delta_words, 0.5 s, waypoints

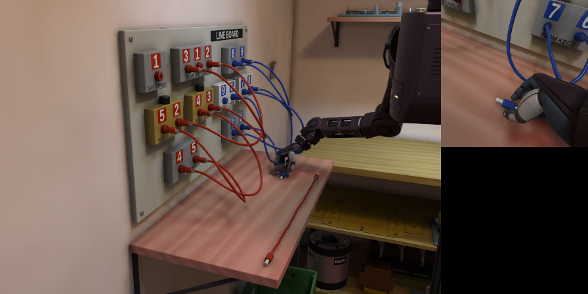R 223 530 1379, -16 90 -40, -93 0 38, 13, tips 13 22 105, 13 57 105, 5 36 62, -8 34 55, -18 33 50. Base. Camera 547, 0 30 95, 100 0 0

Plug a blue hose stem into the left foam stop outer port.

R down 4 tipaway 0 close 7t500506500i500495500m500500500r500500499l500500499 B500500500
